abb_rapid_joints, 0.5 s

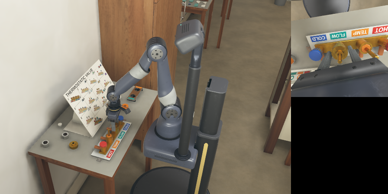R joints -20 20 116 0 44 -169, 348 109 68, 0 0 -100, -15 99 0, 54. Torso joints 485. Base. Camera -205 1280 1218, 25 -77 -59, -95 -32 3
MoveAbsJ [-20.4,19.7,115.9,0.4,44.4,-168.7], vmax, fine, tool0;
g_MoveTo 54.1;
Set_torso [484.8];
Set_base [0.0,0.0,0.0];

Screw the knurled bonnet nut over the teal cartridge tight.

MoveAbsJ [-20.4,19.6,115.9,0.3,44.3,-117.7], vmax, fine, tool0;
g_MoveTo 37.1;
Set_base [-0.2,-0.2,0.0];
